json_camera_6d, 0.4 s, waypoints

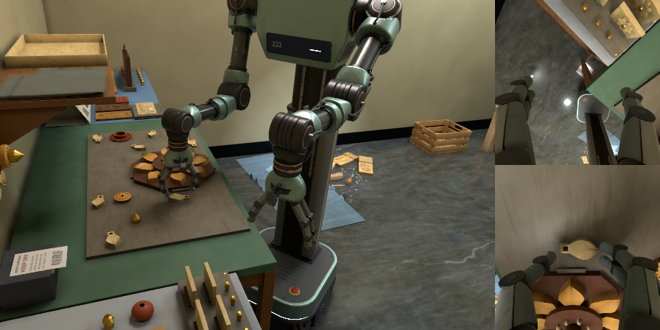R -220 77 1255, -5 88 47, -93 13 -35, 65, tips 0 -41 146, 12 41 146, -12 41 147. L 74 142 873, -5 88 47, -85 -28 44, 126, tips 0 75 145, 12 -74 147, -12 -74 147. Base. Camera 720, 5 -88 -47
{"right": {"position": [-0.220, 0.077, 1.255], "rotation": [0.370, 0.452, -0.812, -0.927, 0.128, -0.352], "gripper": 0.065, "thumb": [0.000, -0.041, 0.146], "index": [0.012, 0.041, 0.146], "middle": [-0.012, 0.041, 0.147]}, "left": {"position": [0.074, 0.142, 0.873], "rotation": [-0.518, 0.377, -0.768, -0.854, -0.282, 0.438], "gripper": 0.126, "thumb": [0.000, 0.075, 0.145], "index": [0.012, -0.074, 0.147], "middle": [-0.012, -0.074, 0.147]}, "base": [0.000, 0.000, 0.000]}

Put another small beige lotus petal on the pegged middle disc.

{"right": {"position": [-0.225, 0.072, 1.251], "rotation": [0.925, 0.220, -0.309, -0.376, 0.415, -0.829], "gripper": 0.048, "thumb": [0.000, -0.033, 0.145], "index": [0.012, 0.032, 0.146], "middle": [-0.012, 0.033, 0.146]}, "left": {"position": [0.074, 0.143, 0.873], "rotation": [-0.518, 0.376, -0.768, -0.854, -0.281, 0.438], "gripper": 0.126, "thumb": [0.000, 0.075, 0.145], "index": [0.012, -0.074, 0.147], "middle": [-0.012, -0.074, 0.147]}, "base": [0.000, 0.000, 0.000]}
